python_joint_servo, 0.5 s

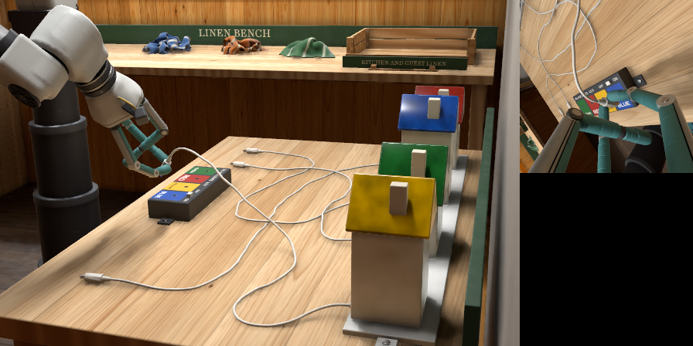R joints 70 92 -117 111 -50 29 -43, 356 -290 112, 23 59 -77, -88 -20 -42, 37, tips 0 53 154, 10 2 197, -10 2 197. Torso joints 530. Base. Camera 773 -1352 446, -22 93 -30, 97 22 -3
arm.servo_j([1.216, 1.605, -2.035, 1.935, -0.871, 0.501, -0.751])
arm.gripper.move(0.037)
arm.move_thumb(0.000, 0.053, 0.154)
arm.move_index(0.010, 0.002, 0.197)
arm.move_middle(-0.010, 0.002, 0.197)
torso.move(0.530)
base.move(0.000, 0.000, 0.000)

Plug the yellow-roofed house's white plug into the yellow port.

arm.servo_j([1.075, 1.552, -2.213, 2.242, -0.805, -0.304, -1.089])
arm.gripper.move(0.033)
arm.move_thumb(0.000, 0.053, 0.155)
arm.move_index(-0.008, -0.002, 0.190)
arm.move_middle(0.008, -0.002, 0.190)
